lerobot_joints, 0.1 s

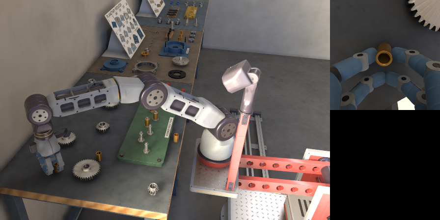R joints -36 50 43 0 87 -106, 907 427 28, 0 0 -100, -79 62 0, 15, tips 18 -16 146, 18 15 146, -18 6 143, -18 -6 143. Torso joints 185. Base. Camera 403 1161 826, 12 -82 -55, -99 -17 3
{"j1.pos": -36.0, "j2.pos": 49.7, "j3.pos": 43.2, "j4.pos": -0.2, "j5.pos": 87.2, "j6.pos": -106.0, "grip.pos": 12, "thumb_x.pos": 18.4, "thumb_y.pos": -16.1, "thumb_z.pos": 145.8, "index_x.pos": 18.4, "index_y.pos": 14.9, "index_z.pos": 145.9, "middle_x.pos": -18.4, "middle_y.pos": 5.8, "middle_z.pos": 143.1, "ring_x.pos": -18.4, "ring_y.pos": -5.8, "ring_z.pos": 143.1, "t1.pos": 184.7, "forward.pos": 0.0, "left.pos": 0.0, "turn_left.pos": 0.0}

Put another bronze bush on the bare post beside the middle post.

{"j1.pos": -35.9, "j2.pos": 46.1, "j3.pos": 45.6, "j4.pos": -0.2, "j5.pos": 88.3, "j6.pos": -106.9, "grip.pos": 0, "thumb_x.pos": 18.4, "thumb_y.pos": -3.1, "thumb_z.pos": 140.3, "index_x.pos": 18.4, "index_y.pos": -3.5, "index_z.pos": 137.9, "middle_x.pos": -18.4, "middle_y.pos": -3.3, "middle_z.pos": 139.1, "ring_x.pos": -18.4, "ring_y.pos": 3.0, "ring_z.pos": 138.5, "t1.pos": 184.7, "forward.pos": 0.0, "left.pos": 0.3, "turn_left.pos": 0.0}
